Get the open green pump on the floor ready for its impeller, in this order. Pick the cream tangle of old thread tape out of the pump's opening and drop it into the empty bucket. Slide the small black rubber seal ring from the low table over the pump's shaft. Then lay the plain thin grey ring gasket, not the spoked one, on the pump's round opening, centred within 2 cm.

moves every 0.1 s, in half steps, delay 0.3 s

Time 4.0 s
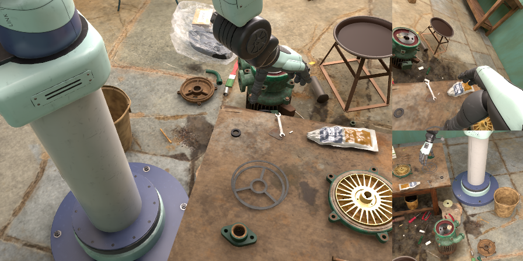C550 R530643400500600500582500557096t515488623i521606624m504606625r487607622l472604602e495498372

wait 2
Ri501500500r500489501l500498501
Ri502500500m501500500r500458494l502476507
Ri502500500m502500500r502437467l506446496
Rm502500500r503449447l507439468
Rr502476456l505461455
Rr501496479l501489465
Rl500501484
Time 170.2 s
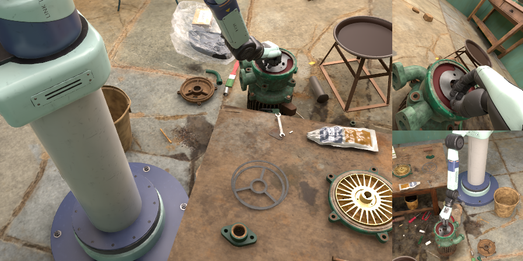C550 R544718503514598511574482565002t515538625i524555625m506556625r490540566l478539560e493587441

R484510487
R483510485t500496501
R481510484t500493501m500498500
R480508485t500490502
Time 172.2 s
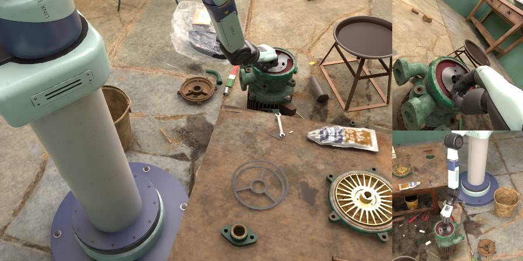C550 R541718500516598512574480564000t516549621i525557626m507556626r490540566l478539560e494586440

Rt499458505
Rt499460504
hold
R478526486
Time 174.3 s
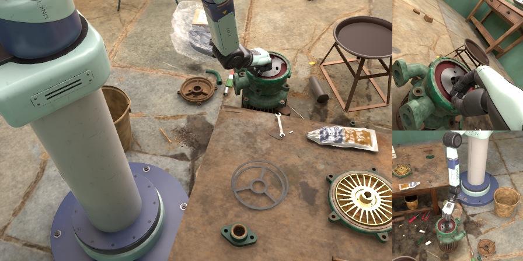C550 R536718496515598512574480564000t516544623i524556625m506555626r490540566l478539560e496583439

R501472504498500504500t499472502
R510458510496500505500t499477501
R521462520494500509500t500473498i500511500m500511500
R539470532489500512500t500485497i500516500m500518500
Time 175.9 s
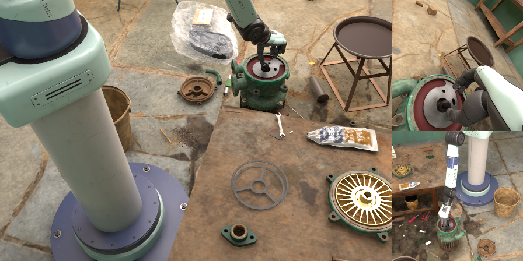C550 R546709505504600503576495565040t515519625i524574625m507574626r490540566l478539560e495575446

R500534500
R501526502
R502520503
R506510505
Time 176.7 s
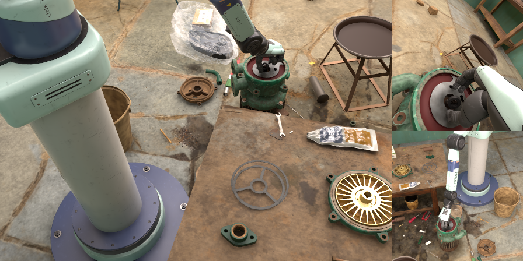C550 R546717505506600505575492566042t515517625i524574625m507574626r490540566l478539560e492587443

R500496500
R500494500
R501492502t500503500
R501492502
R501492502
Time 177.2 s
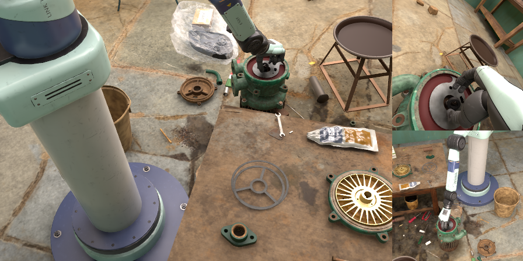C550 R546717505506600505575492566041t515518624i524574625m507574626r490540566l478539560e492587444

R501492502
R501492502t500501500
Rt500499500
hold
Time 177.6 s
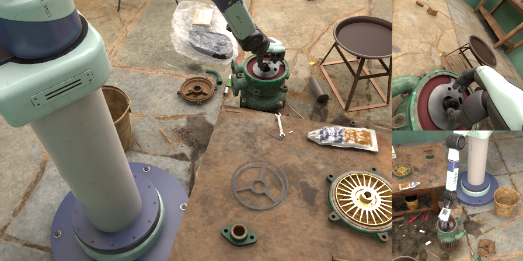C550 R546716505506600505575492566039t515520624i524574625m507574626r490540566l478539560e492585444

hold
R494502495t500499500
R489506491
R489514491
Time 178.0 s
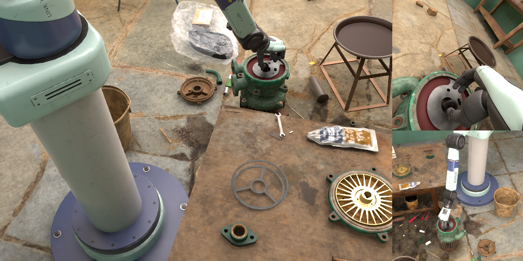C550 R546715506506600505575492566039t515520624i524574625m507574626r490540566l478539560e493584444

R494522495
R502520499
R505514504
R506510505
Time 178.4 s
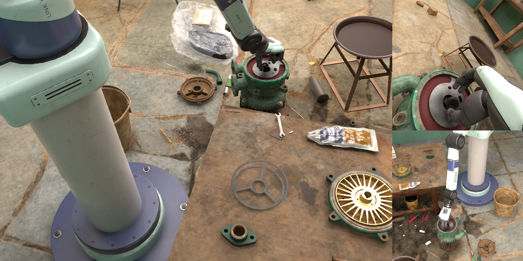C550 R545716505506600505575492566040t515519624i524574625m507574626r490540566l478539560e493584444

R507510507
R507510507t500504500
R506508505t500507500
R502506503t500508500
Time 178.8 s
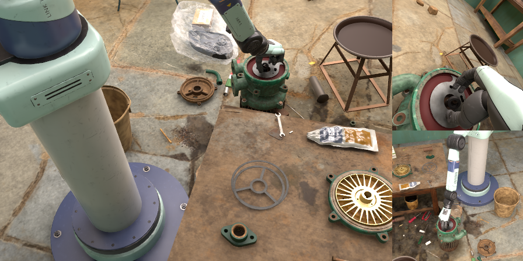C550 R546717505506600505575492566043t515516624i524574625m507574626r490540566l478539560e492587444

Rt500509500
R499502503t500510500
R501500502
R501498502t500511499
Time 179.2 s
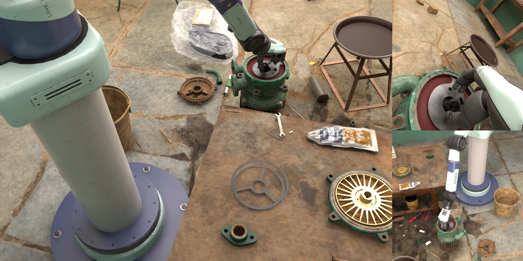C550 R547717506505600505575493566044t515514625i524574625m507574626r490540566l478539560e491588444

hold
R502498503t501511499
hold
Rt502511498
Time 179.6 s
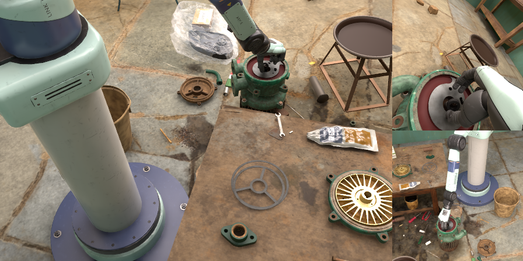C550 R546717506505600505575493566042t514517625i524574625m507574626r490540566l478539560e491587444

hold
hold
R501496502
R500496500t503511498
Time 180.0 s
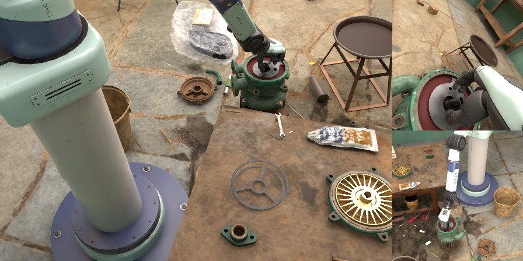C550 R546717506506600505575493566041t514518625i524574625m507574626r490540566l478539560e491587444

R500494500
R503492501
R505488504
R506488505
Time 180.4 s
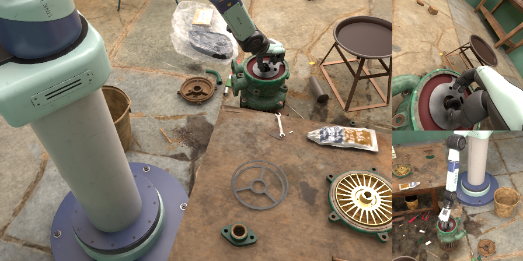C550 R546717505506600505575492566039t514520624i524574625m507574626r490540566l478539560e491587444

R506490505t502507499
R507490507
R507492507t502506500
R507492507
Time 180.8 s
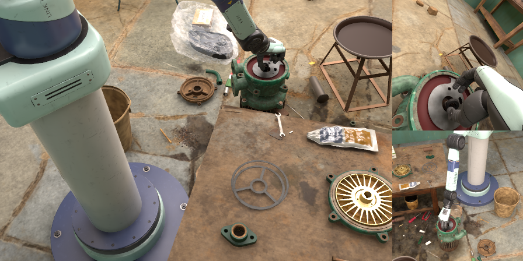C550 R546716505506600505575492566037t515522624i524574625m507574626r490540566l478539560e492586444

R505494504t501503500
R505494504
R503494505t500503499
R505494507t500502499
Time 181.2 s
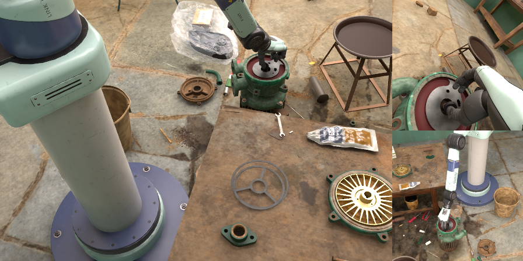C550 R547715506506600505575492566036t516523624i524574625m507574626r490540566l478539560e492585445

R505494507
R506494505t500502500
R506494505
R506494505
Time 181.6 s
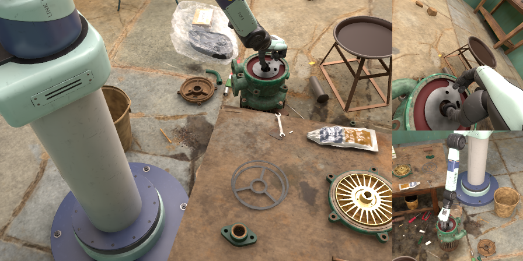C550 R548714507506600505575492566038t515521624i524574625m507574626r490540566l478539560e492585445

hold
Rt500505499
hold
Rt500506499
